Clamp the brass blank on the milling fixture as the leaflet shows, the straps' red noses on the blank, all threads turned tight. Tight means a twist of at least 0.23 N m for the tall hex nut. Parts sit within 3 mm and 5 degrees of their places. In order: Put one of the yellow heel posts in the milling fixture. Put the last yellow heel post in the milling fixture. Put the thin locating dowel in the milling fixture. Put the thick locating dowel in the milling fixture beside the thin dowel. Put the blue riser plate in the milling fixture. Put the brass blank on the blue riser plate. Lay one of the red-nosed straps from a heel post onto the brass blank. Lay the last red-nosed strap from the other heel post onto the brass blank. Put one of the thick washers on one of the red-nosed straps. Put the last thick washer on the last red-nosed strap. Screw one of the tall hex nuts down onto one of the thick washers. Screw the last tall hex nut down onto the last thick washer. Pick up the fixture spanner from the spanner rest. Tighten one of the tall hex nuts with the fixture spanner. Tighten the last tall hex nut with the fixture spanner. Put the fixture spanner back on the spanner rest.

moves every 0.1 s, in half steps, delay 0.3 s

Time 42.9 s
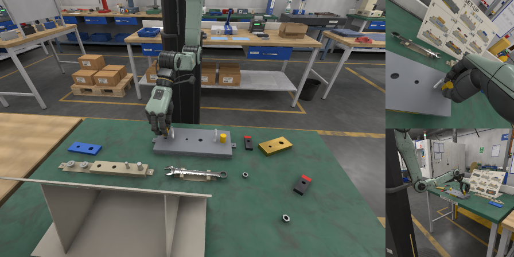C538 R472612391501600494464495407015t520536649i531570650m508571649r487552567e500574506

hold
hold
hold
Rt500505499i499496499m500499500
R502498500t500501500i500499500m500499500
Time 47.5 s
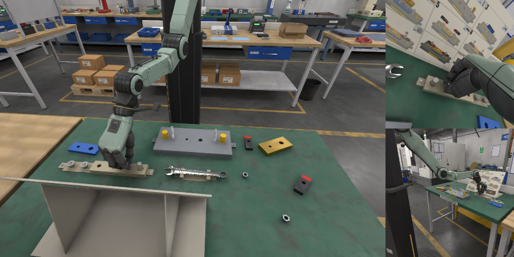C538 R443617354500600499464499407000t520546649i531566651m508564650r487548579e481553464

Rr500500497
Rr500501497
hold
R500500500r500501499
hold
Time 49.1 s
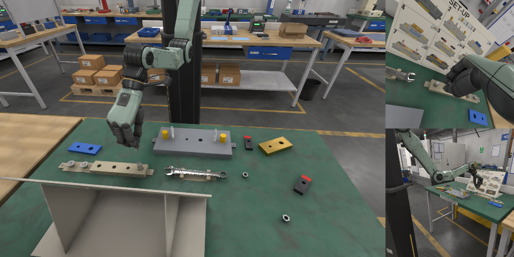C538 R452598361500600498464498407000t519549649i531567650m508562650r487550571e487559471

R587498563
R589502561
R589512561
R576532553
R554554539
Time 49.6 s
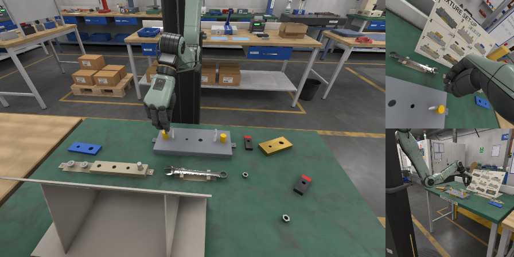C538 R478595379499600499463499407000t519549649i531567650m508562650r487550569e498568487

R531560521
R513550508t501505498
R504532503t500504499m500499499r500500501
hold
Rr500500502
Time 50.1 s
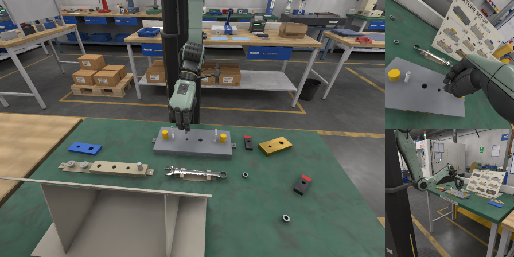C538 R494606390500600500463500407000t519549649i531567650m508562650r487550569e504573501

hold
R500500500
R500504500498500500500
R500508502492498499500
R499510504488498498500
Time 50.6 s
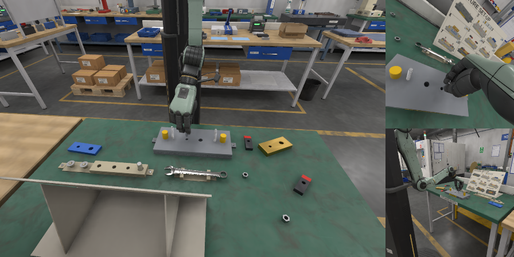C538 R494608390500600500464500407000t519549649i531567650m508562649r487550571e504573503

R499512506488500498500
R499514504490500498500
R500516502
R500518498
R500522500
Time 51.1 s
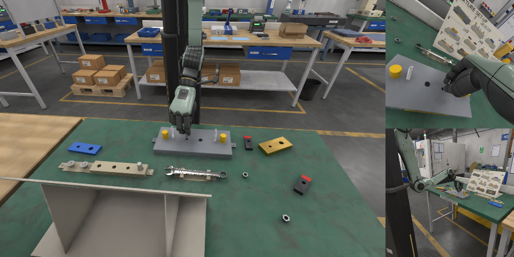C538 R494611390501600492464493407000t519549649i531567650m508562649r487550571e504574508

R500518500
hold
hold
hold
Ri499497499
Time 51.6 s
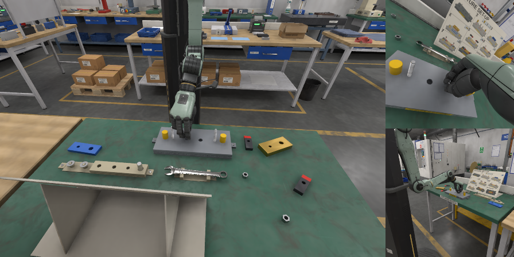C538 R494616390502600491464492407000t519549649i531567650m508562649r487550571e504574510

R500498500t501499500i500501500m500504501r500499502
R500496500t500489500i500509500m500513501r500498506
R500492500t500483500i501514501m500519502r500498508
R500482500t500483500i500512500m500517500
R500470500i500508500
R493450493
R481436481502500500500
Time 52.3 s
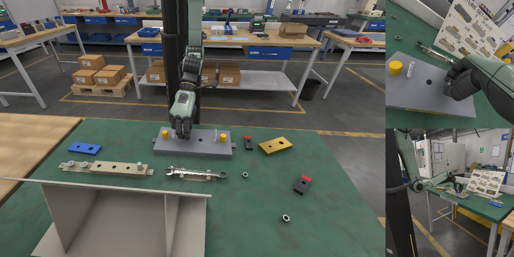C538 R494614390502600491464492407021t519537649i531578651m508577650r487548578e504574510

R462436461504500501500
R444450446506500501500
R431470436i500499500
R428488432504500501500
R426496429504500501500
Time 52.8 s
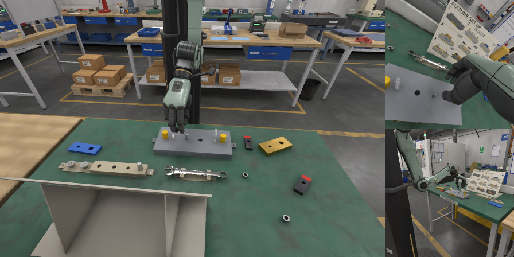C538 R488600384501600492464493407033t519530649i531583650m508582649r487548580e503573502

R426500429504502503500
R426506431504502503500
R430512432504500503500
R439528441502500502500
R451544454
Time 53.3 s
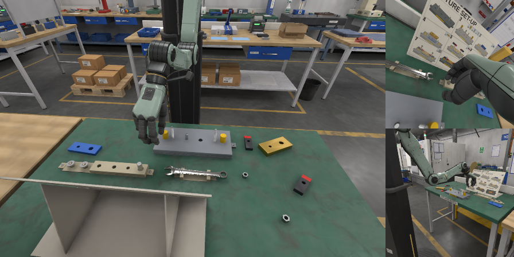C538 R467598365501600498464498407033t519530649i531582650m508582649r487548580e495565479

R472544473500500502500
R489534490
R500520500
hold
hold
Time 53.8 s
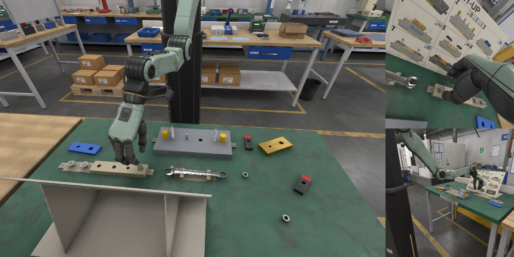C538 R454607353500600501464501407033t519530649i531582650m508582649r487548580e486555465

R500502500
Rt500502500i500497500m500499501
R500510500t500505500i500494500m500496501
R500520500t500505500i500494500
R500530498t500505500i500494500m500494500
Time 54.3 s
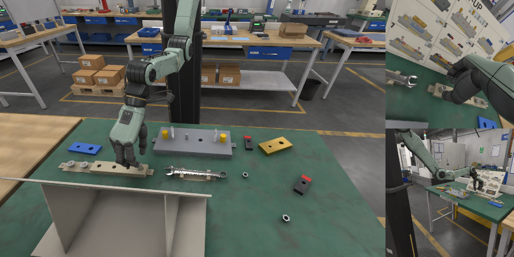C538 R454608353500600500464500407033t519530649i531582650m508582649r487548580e487555465

R500532498498502498500t500504500i500493500m500494500
R500530500t500504500i500494500m500494500
R500522500500500500500t500504500i500493500m500494500
R500510500t500505500i500493500m500494500
R500502500t500505500i500493500m500494500
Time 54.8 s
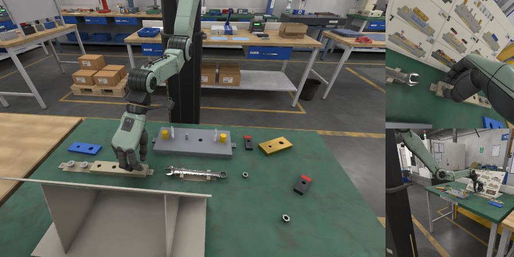C538 R454614353500600500464500407020t520536649i531574650m508576650r487548580e487555465

Rt500505500i499496499m500494499
Rt500500499i499499499m500497499
Rt500505498i499496498r500500499
Rt501507497i499494498m500498498r500500497
Rt500507499i499495499m500499499r500500496
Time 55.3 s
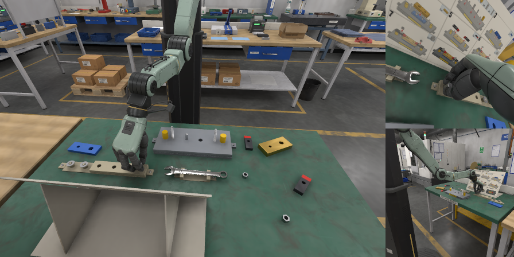C538 R454617353500600500464500407007t520540649i531565651m508568651r487548580e486555465

Rm500498499
Rr500500497
Rr500501497
hold
hold
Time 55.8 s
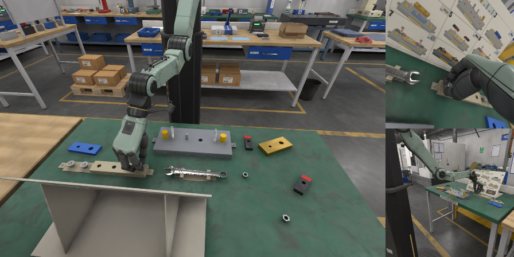C538 R454617353500600500464500407006t519541649i531565651m508568650r487548576e486555465

R500486500t501506498r500501498
R502472500
R509458506
R522452516t501507498
R545460532i499495498m500496498r500501499
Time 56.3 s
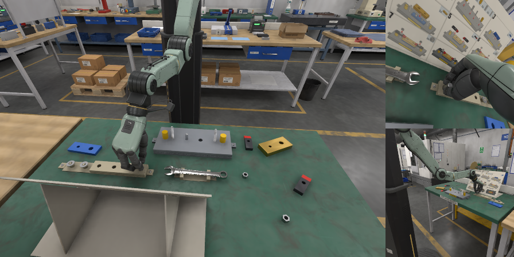C538 R454616353500600500464500407006t519541649i531565651m508568650r487549573e486555465

R570472546r500501498
R585482552
R588486555m500497499
R586488555
R586488555
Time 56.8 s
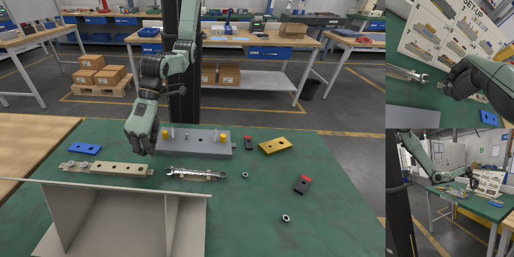C538 R466605361500600499464499407006t519541649i531564650m508568650r487551570e492561472

R586488555
R586488557
R588490557
R585496552
R566516541
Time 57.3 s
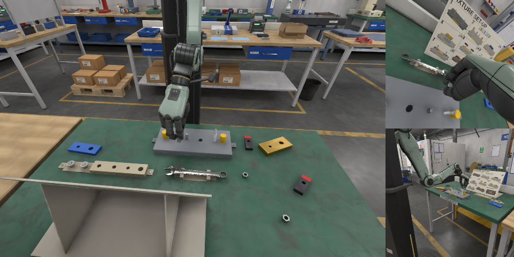C538 R487602374500600499464499407006t519541649i531564650m508568650r487551570e502569487

R546536530
R526540516
R507534505
R502520500
hold
